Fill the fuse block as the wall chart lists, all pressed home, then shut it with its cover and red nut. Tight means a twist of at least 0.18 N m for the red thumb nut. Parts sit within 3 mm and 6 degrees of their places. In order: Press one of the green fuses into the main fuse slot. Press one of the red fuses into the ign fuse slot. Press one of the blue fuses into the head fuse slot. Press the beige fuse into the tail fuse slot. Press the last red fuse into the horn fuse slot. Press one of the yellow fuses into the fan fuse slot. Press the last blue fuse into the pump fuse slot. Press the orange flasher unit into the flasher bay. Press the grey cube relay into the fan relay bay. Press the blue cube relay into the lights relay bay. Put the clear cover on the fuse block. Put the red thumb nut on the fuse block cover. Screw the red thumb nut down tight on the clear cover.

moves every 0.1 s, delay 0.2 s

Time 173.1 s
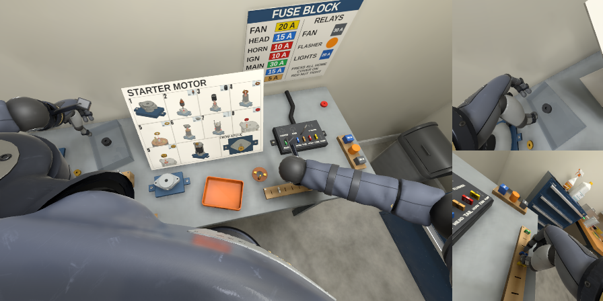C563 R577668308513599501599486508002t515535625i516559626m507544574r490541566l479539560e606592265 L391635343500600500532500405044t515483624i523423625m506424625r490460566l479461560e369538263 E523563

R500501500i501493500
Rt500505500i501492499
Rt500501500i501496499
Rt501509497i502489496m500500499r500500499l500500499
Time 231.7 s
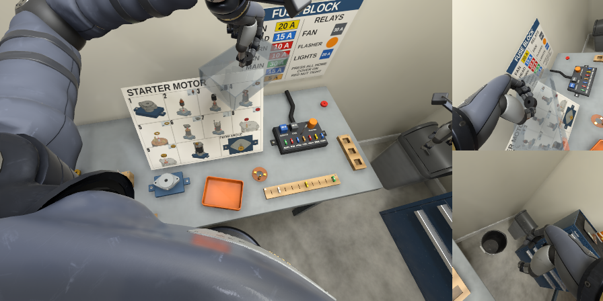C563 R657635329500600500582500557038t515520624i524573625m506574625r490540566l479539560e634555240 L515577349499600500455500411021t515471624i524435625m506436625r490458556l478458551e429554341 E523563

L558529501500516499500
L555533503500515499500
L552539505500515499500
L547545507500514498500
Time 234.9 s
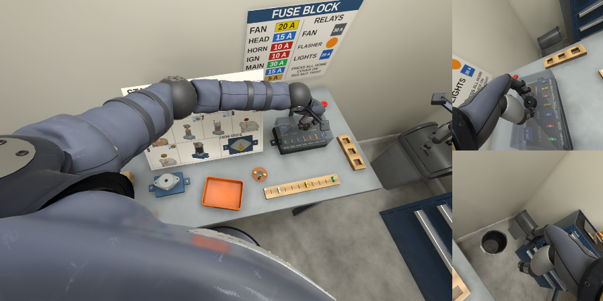C563 R657636329500600500582500557038t515520624i524573625m506573625r490540566l479539560e634555241 L572652355502600499415501448021t513471624i525436625m506435625r490457556l478458551e473588329 E523563

hold
L500500500
Lt504477492
hold
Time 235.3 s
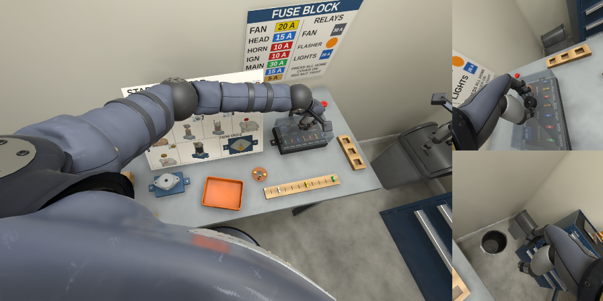C563 R657635329500600500582500557038t515520624i524573625m506573625r490540566l479539560e634555241 L572652356502600500418501443021t513471624i525436625m507435625r490457556l478458551e473589329 E523563

hold
L499499499
L499499498500499500500
hold
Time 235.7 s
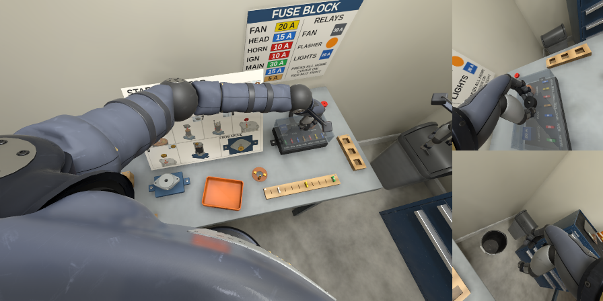C563 R657636329500600500582500557038t515520624i524573625m506574625r490540566l479539560e634555241 L572652355502600500418501443021t514471624i525436625m506435625r490457556l478458551e473589329 E523563

hold
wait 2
L501500499500501500500
hold
L500501500t504477492i497514495
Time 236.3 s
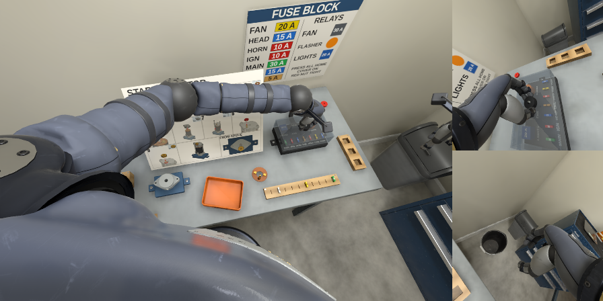C563 R657636329500600500582500557038t515520624i524573625m506573625r490540566l479539560e634555241 L572652355501600500418501443021t514471624i525436625m506435625r490457556l478458551e473589329 E523563

L500503500
L500505500
L499505500
L499507500
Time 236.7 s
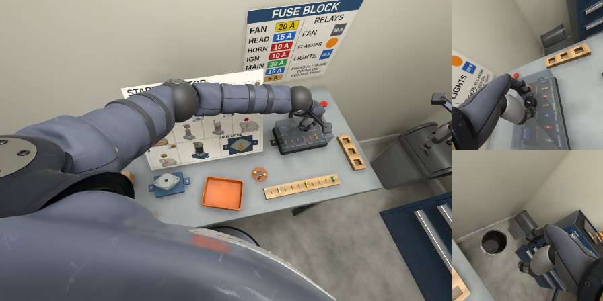C563 R657635329500600500582500557038t515520624i524573625m506573625r490540566l479539560e634555241 L573653355502600500418501443021t515471624i524436625m506436625r490457556l478458551e474589329 E523563

L499508500
hold
hold
hold
L498505500
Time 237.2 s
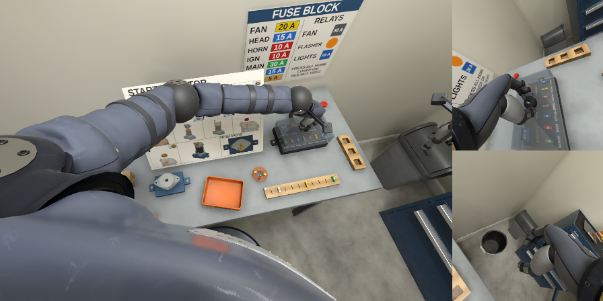C563 R657635330500600500582500557038t515520624i524573625m506574625r490540566l479539560e635555241 L573653355502600500418502443021t515472624i524436625m506436625r490457556l478458551e474589329 E523563

L498502500
L498500500500501500500
L498498500500502500500
hold
hold
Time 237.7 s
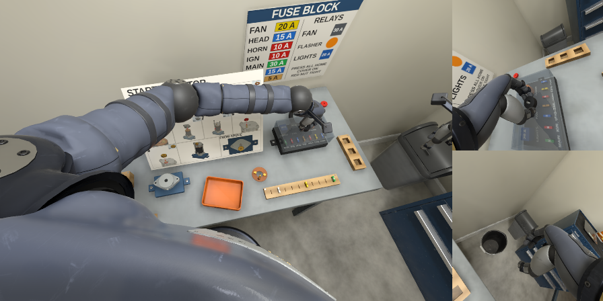C563 R657636329500600500582500557038t515520624i524573625m506573625r490540566l479539560e634555241 L572653355502600500417501444021t515472624i524436625m506436625r490457556l478458551e473589328 E523563

hold
hold
L500499500500501500500
L500500500500502500500
hold
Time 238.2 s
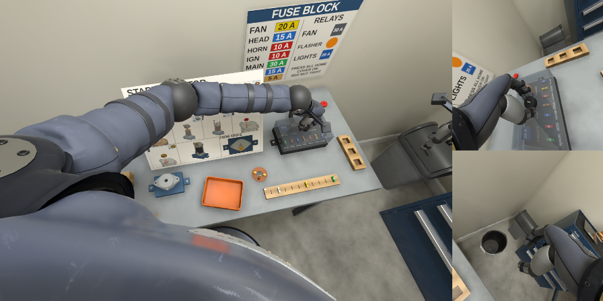C563 R657635329500600500582500557038t515520624i524573625m506573625r490540566l479539560e634555241 L572653355501600500417501445021t515472624i524436625m506436625r490457556l478458551e473589329 E523563

L500500500
L500501500
hold
L500501499e501498501
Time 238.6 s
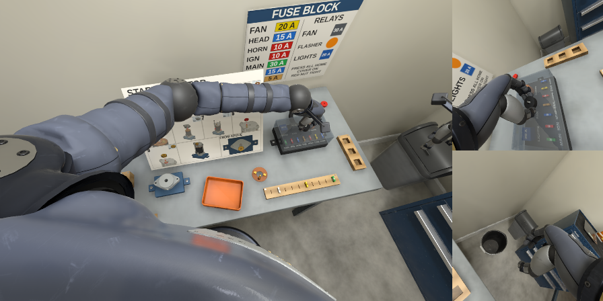C563 R657635329500600500582500557038t515520624i524573625m506573625r490540566l479539560e634555241 L572653355501600500416501446021t515472624i524436625m506436625r490457556l478458551e473589329 E523563

L500501499e501497501
hold
hold
hold
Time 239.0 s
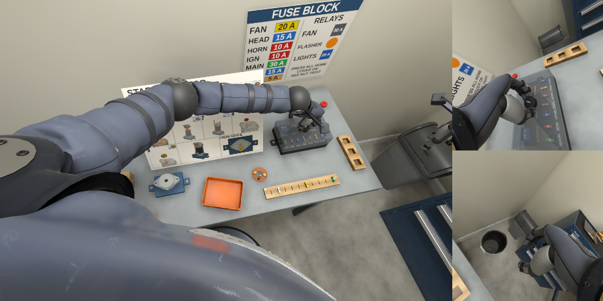C563 R657636329500600500582500557038t515520624i524573625m506573625r490540566l479539560e634555241 L572654355501600500416501446021t515472624i524436625m506436625r490457556l478458551e473589329 E523563

L500501500
L500502500
L500503500t504476492i497514495m500512495
L500504500
L499504500
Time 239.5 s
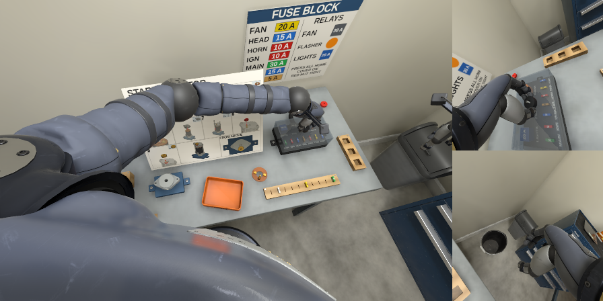C563 R657636329500600500582500557038t515520624i524573625m506574625r490540566l479539560e634555241 L573655355501600500416501446021t515472624i524436625m506436625r490457556l478458551e474589329 E523563

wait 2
L499502500t502488497i499507498m499506498
L499500500t500499500i500500501m500501500
Lt500501500i500499500m500499500
L499499500t500502500i500498500m501497500
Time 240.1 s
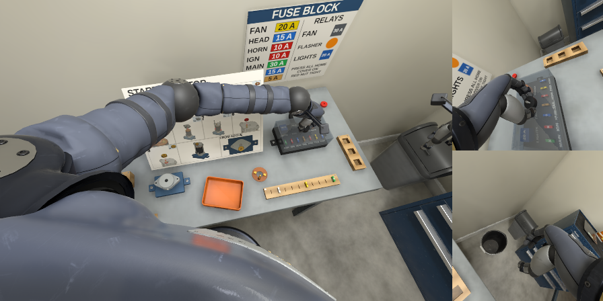C563 R657636329500600500582500557038t515520624i524573625m506573625r490540566l479539560e634555241 L573655355502600500416501446021t515472624i524435625m507436625r490457556l478458551e474589329 E523563

L499493500t500503499i500496499m500496499
L499484499t500507500i500492500m500492500r500501502l500501502
L495475492t500508500i500491500m500491500r500504503l500501504
L491471484500499500500m500494500r500501505l500501503
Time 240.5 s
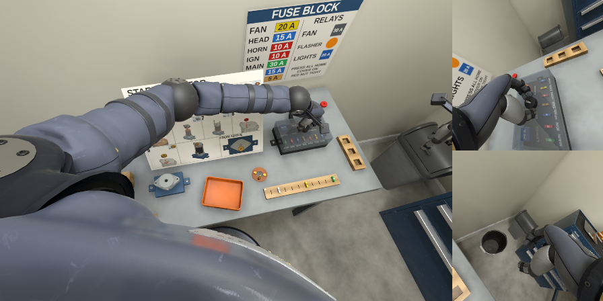C563 R657636329500600500582500557038t515520624i524573625m506573625r490540566l479539560e634555241 L572654355501600500416501446028t515475624i524432625m507432625r490457556l478458551e473589329 E523563

L485470474500498500500m499497500r500501504l501501505
L481471467500497501500e479495508
L479472463500497501500r500499504l501501503e481495507
L478472462499497501500r500499503l500500502e484496505
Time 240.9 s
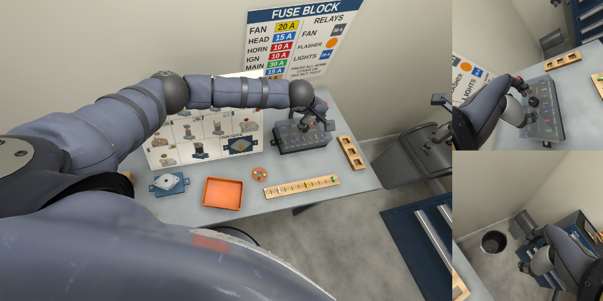C563 R657636329500600500582500557038t515520624i524573625m506573625r490540566l479539560e634555241 L569642348502600500417502445044t515482624i524424625m507424625r490459561l478460556e467586332 E523563

L478472462499497501500r500500502e487497503
L479473463500496501500r500501501l500500501e491498502
L478475462500496501500r500501501e495499501
L478475461499496501500r500501501e498499501
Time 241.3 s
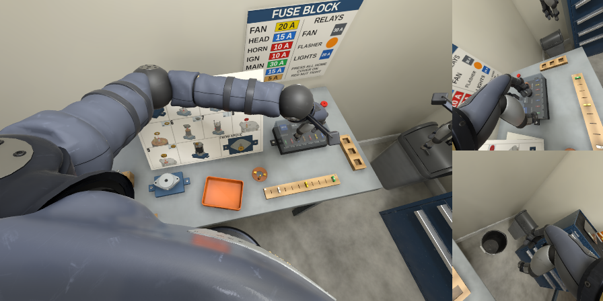C563 R657635329500600500582500557038t515520624i524573625m506574625r490540566l479539560e634555241 L559629332501600500419501441044t515483624i524423625m506423625r490459564l478461559e459585334 E523563

L477475461499496501500r500500501e502498501
L478476463500496501500e506498501
L483482471
L489489481499499501500
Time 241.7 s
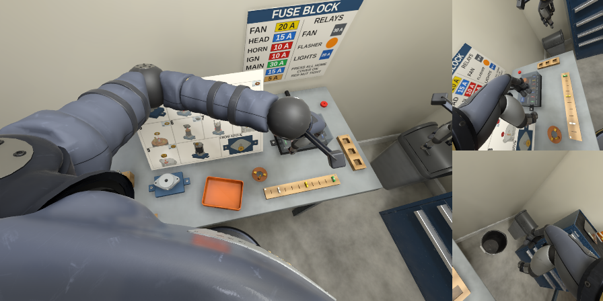C563 R657636329500600500582500557038t515520624i524573625m506574625r490540566l479539560e634555241 L550618315501600500423501436044t515483624i524423625m506423625r490460566l478461560e458584335 E523563

L495495490499499501500
hold
hold
hold
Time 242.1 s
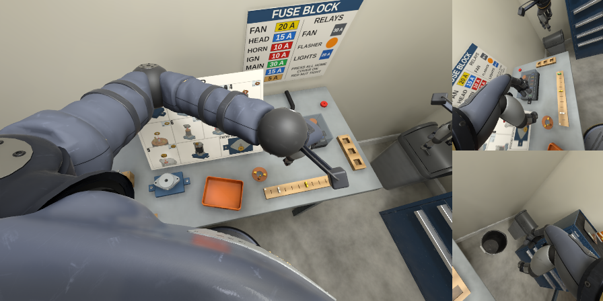C563 R657635329500600500582500557038t515520624i524573625m506573625r490540566l479539560e634555241 L544612307501600500425501433045t515483624i524423625m506423625r490460566l478461560e460584335 E523563

hold
B500500508
B500500522
R499500502 B500500538
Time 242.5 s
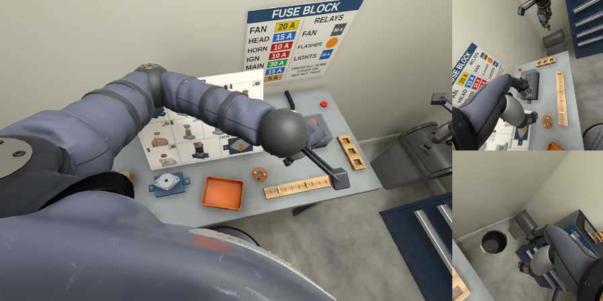C563 R657635329500600500582500557038t515520624i524573625m506573625r490540566l479539560e634555241 L544612306500600500425500433045t515483624i524423625m506423625r490460566l478461560e461584334 E523563

L498500502 B500500551
R497499503 L497500502 B500500561
B500500567
B500500570
